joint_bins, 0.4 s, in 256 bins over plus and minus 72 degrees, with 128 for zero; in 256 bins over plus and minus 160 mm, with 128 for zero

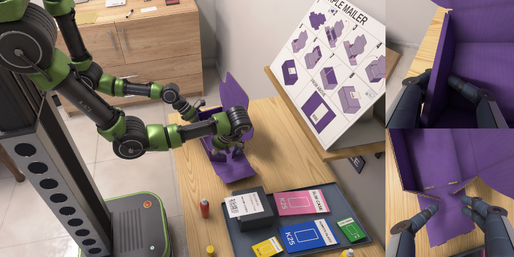R joints -1 17 75 17 -115 -1, 563 -141 85, 28 30 -91, 96 -4 28, 42, tips 0 -30 145, 12 29 147, -12 29 147. L joints -16 -7 88 17 -45 91, 520 134 23, 53 32 -78, 17 -95 -27, 2, tips 0 3 139, 12 -16 147, -12 -14 146. Torso joints 741. Base. Camera 328 -877 945, 10 72 -68, 98 -20 -8

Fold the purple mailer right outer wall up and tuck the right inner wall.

122 139 103 133 132 136 84 128 128 128 128 127 128 128 128 128 128 128 128 128 128 128 0 128 128 128 128 128 128 128 128 128 128 128 128 128
